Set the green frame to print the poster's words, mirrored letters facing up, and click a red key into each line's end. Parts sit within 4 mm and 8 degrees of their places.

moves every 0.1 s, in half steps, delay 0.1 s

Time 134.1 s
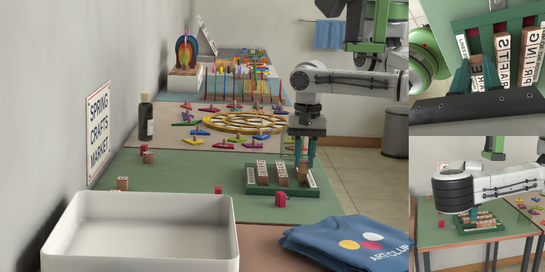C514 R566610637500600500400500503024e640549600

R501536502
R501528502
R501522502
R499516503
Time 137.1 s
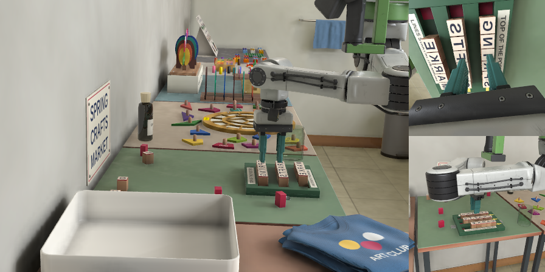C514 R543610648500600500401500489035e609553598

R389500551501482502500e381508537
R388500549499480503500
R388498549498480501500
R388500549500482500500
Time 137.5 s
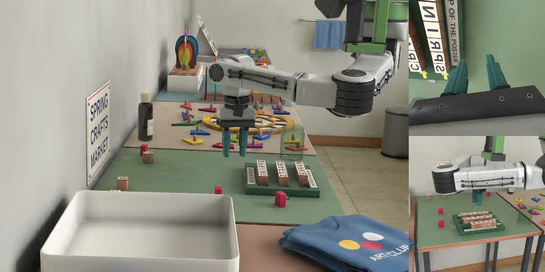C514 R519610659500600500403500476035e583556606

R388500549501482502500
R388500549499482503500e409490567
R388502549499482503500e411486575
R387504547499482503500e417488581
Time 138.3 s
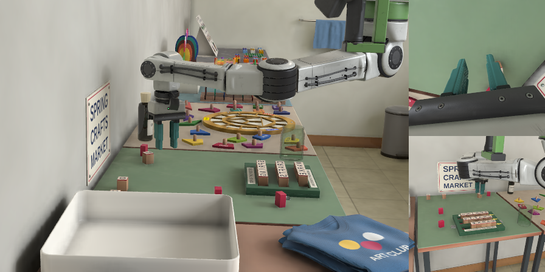C514 R472613680501600500413501451035e544554639

R454508516
R478504505499498503500
hold
hold
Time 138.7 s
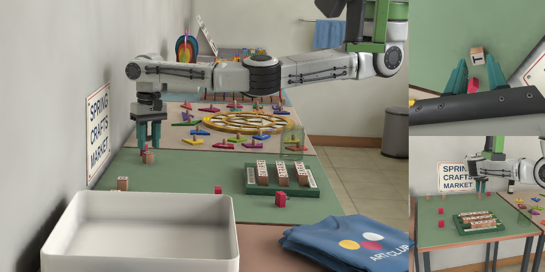C514 R461615684501600500416500446035e537554651

R499498498
hold
R500506500
R500522500
R500530500
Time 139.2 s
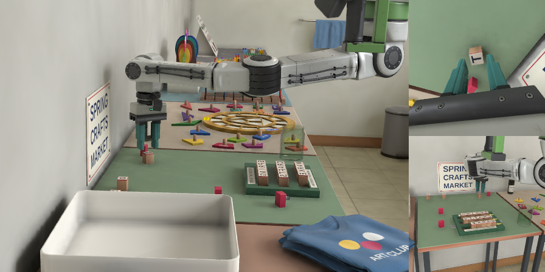C514 R461615684500600500416500446035e537555651

R500528500
R502518499
R500508500
hold
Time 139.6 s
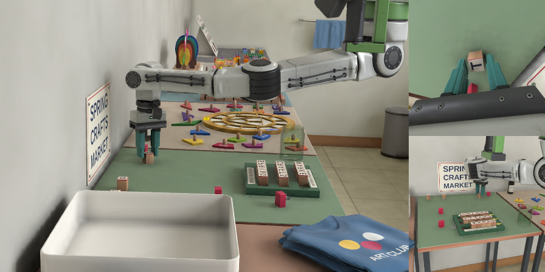C514 R461621684500600500416500446035e537558652

hold
R502500499500500500465
hold
R500500500
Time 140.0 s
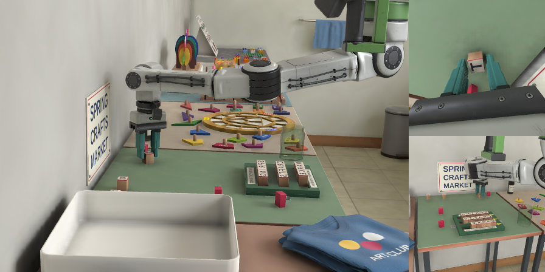C514 R461621684500600500416500446035e537558652

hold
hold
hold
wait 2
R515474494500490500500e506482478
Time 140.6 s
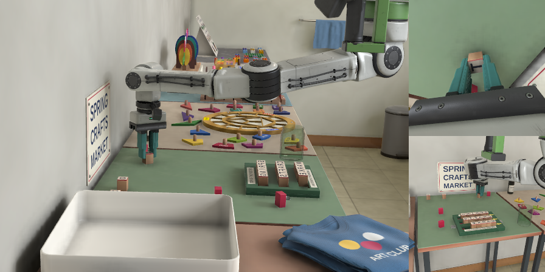C514 R461621684500600500416500446024e537558652

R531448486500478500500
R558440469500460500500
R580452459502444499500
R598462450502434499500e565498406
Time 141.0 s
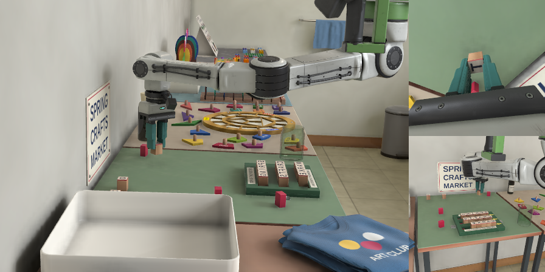C514 R470612680499600500429499429025e541554643

R606472448501428497500e575498407
R608482447501426497500
R607492445501426497500
R607496445501426497500
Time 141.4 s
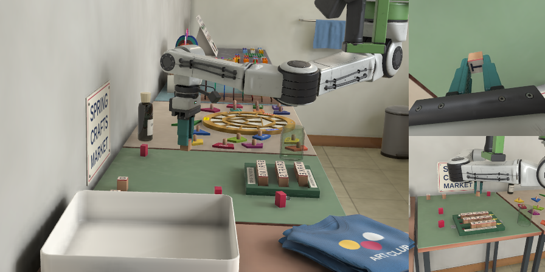C514 R491606669499600500474500403024e557554623

R608498447501424497500e595518435
R608500447502424499500e600516441
R608500444500426500500e604514449
R608500444499426498500e608492451
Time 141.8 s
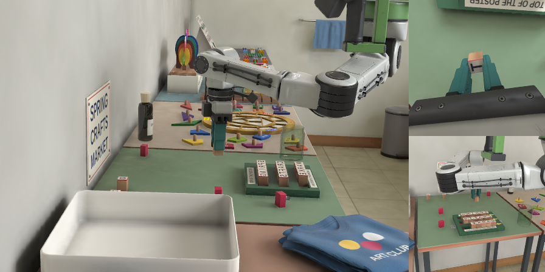C514 R514606658499600500528500404024e577558610

R608502447501426497500e611488458
R607502445502424499500e621500467
R607502445502424499500e625510476
R607506445501426497500e630514484
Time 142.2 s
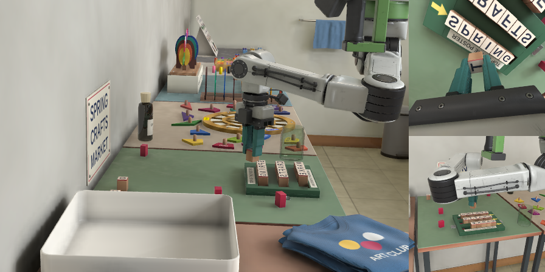C514 R537606646499600500574501432024e601558601

R605510446499428498500e629488492
R601512448500430500500e632480501
R593512454500436500500e622494511
R569510467502452499500e590508515
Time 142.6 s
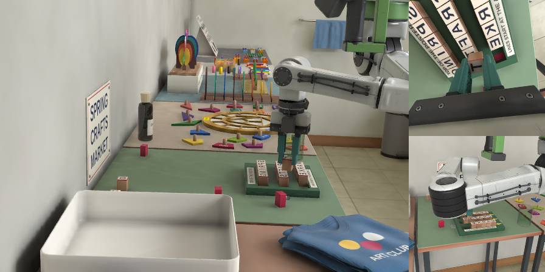C514 R558608635499600500598500478024e629557599

R541508480499470498500
R519504490499486498500
R507500496500496500500
hold
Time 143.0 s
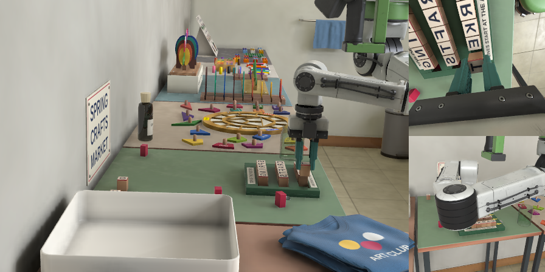C514 R567610631500600500600500498024e643558601

hold
R498516501
R498534501
R500536500
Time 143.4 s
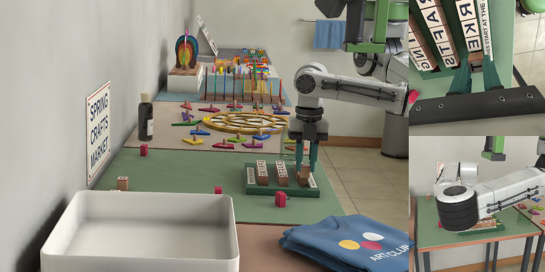C514 R566612631500600500600500498024e643559602

R500530500
R499522503
R500516504
R502508504
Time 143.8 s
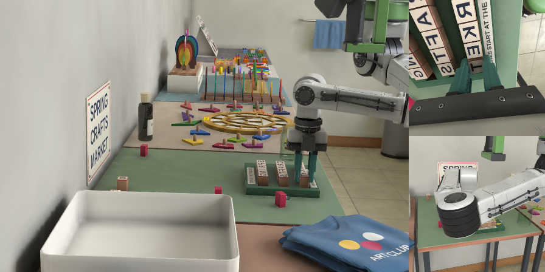C514 R566618631500600500600500497024e644563602

R501504502
hold
hold
R500500500500500500511
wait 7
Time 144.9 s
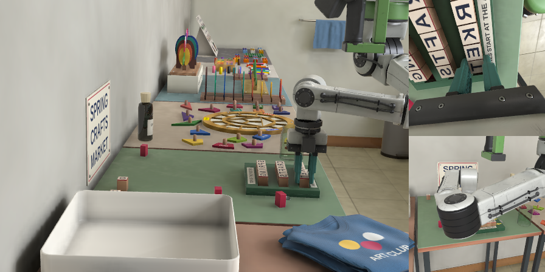C514 R566619632500600500600500497024e644564603

hold
hold
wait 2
R500482500
R500466500
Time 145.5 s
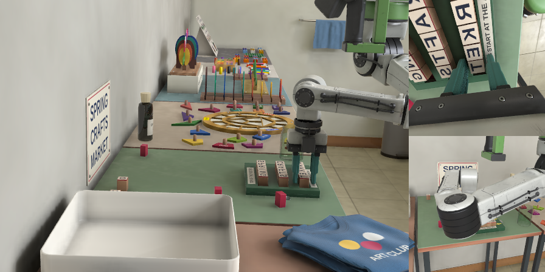C514 R566619632500600500600500497035e644564603

R498464496500504500500
R493474492500510500500
R481484474500532500500e487474493
R469494451500556500500e484466491
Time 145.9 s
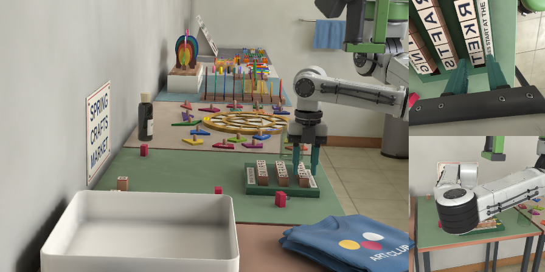C514 R566613631500600500600500494035e643560602

R457502432500578500500e474460489
R449506423500590500500e469470489
R446506418500596500500e461482491
R448510417500596500500e462492493
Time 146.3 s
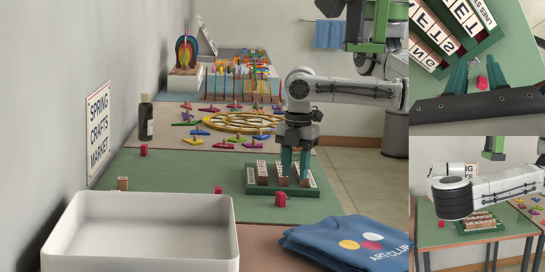C514 R557612618500600500584500445035e638553599

R457510432498580501500e468494495
R471508454498554501500e478494496
R485504476498530501500e486500499
Re496502500
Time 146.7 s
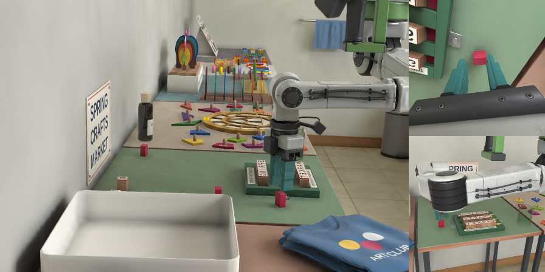C514 R548614604500600500541500409035e631552598

hold
hold
R500512500
R500526500
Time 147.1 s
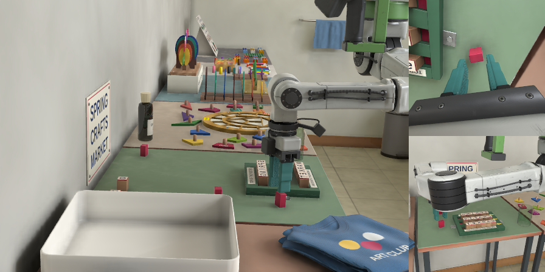C514 R548615603500600500537500407035e630552598

R499530503
R501524502
R500514500
R500504500
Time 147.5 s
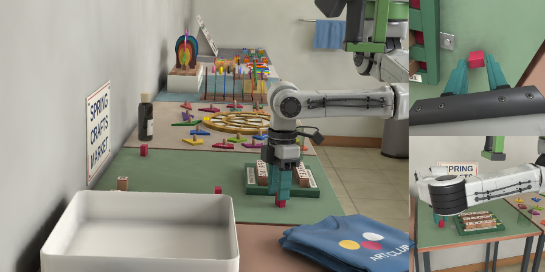C514 R548620603500600500537500407035e630555599

hold
R500498500500500500465
R500500500
hold
hold
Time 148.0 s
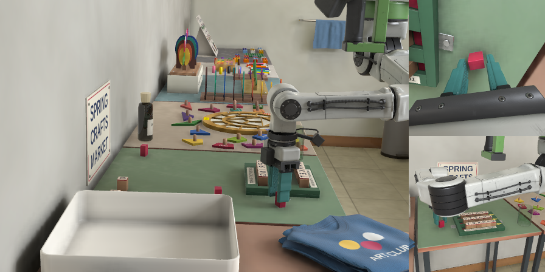C514 R548621603500600500537500407035e630556599

hold
hold
hold
hold
R498474508500490500500
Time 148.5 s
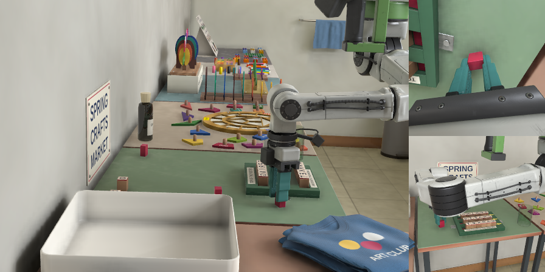C514 R548621603500600500537500407024e630556599

R494450519500474500500e495472496
R489446535500450500500e488470495
R484456547500428500500e482482496
R479468559502414499500e471494497
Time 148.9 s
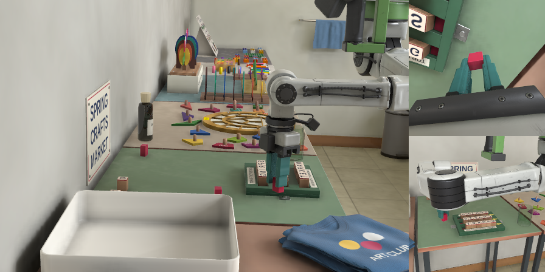C514 R546612608500600500560500420024e629551598

R481480562500408500500e470500498
R481494562500410500500e468506499
R482502555500418500500e470514500
R486506542501438502500e476514502
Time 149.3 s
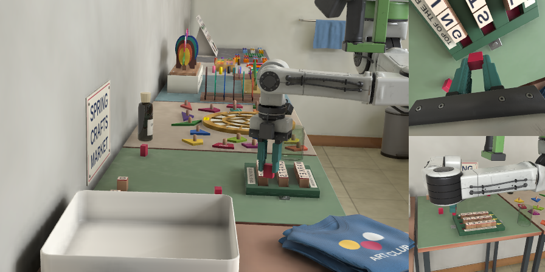C514 R542609621500600500596500472024e622551598

R491506525501460502500
R497502511502480499500
hold
hold
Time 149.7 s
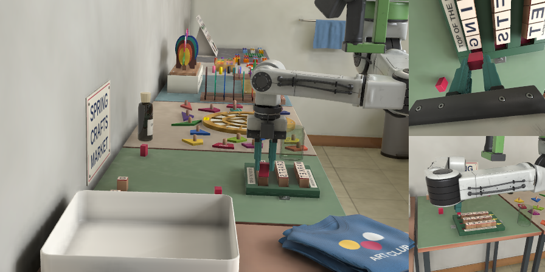C514 R540610625500600500600500497024e618553598

R500500500
hold
R501506502
R501516502498500501500
R499524503
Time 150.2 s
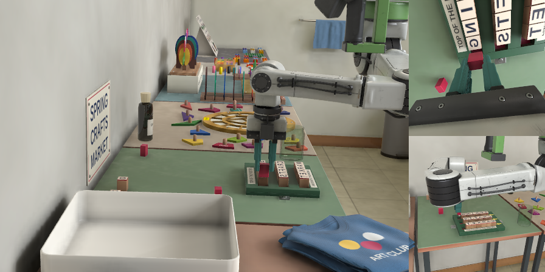C514 R540611626500600500600500497024e618554598

R500524504
R500520504
R501518502
R500518500
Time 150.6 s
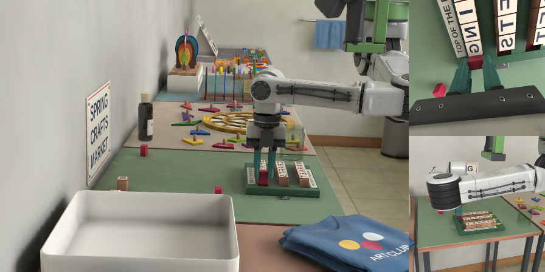C514 R540615626500600500600500497024e618556598

R502516499
R502512499
hold
hold
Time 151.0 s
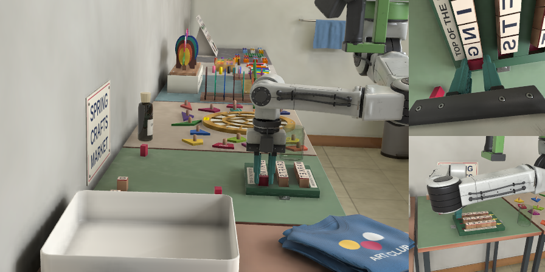C514 R540618626500600500600500497024e618559599

hold
R500506500
R500512500
R500518500
R500520500
R500510500e500498500
R500500500
